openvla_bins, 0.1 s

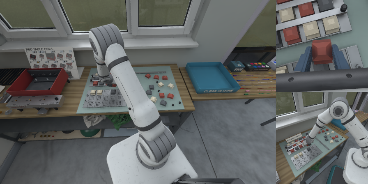R -205 -75 944, 7 13 99, 99 10 -9, 39. Base. Head -27 52. Camera 793, 0 -62 -79

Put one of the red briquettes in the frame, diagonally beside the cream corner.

113 138 122 129 125 124 68 128 128 128 128 128
